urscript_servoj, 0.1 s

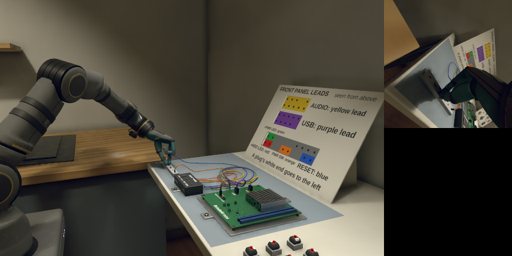R joints -28 37 25 85 -70 71 78, 501 255 804, 6 -42 -91, 99 -11 11, 0, tips 13 32 105, 14 43 105, 6 37 55. Torso joints 372. Base. Camera 256 -660 1108, 33 92 -20, 94 -34 -2
servoj([-0.4836, 0.6438, 0.4377, 1.4757, -1.2155, 1.2370, 1.3561])
rq_move(255)
set_thumb([0.013, 0.032, 0.105])
set_index([0.014, 0.043, 0.105])
set_middle([0.006, 0.037, 0.055])
set_torso([0.372])
set_base([0.000, 0.000, 0.0000])

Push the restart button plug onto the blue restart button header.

servoj([-0.4766, 0.6177, 0.4443, 1.4644, -1.1971, 1.2516, 1.3206])
set_thumb([0.014, 0.040, 0.103])
set_index([0.015, 0.036, 0.103])
set_middle([0.006, 0.038, 0.056])
set_base([0.000, 0.000, -0.0001])
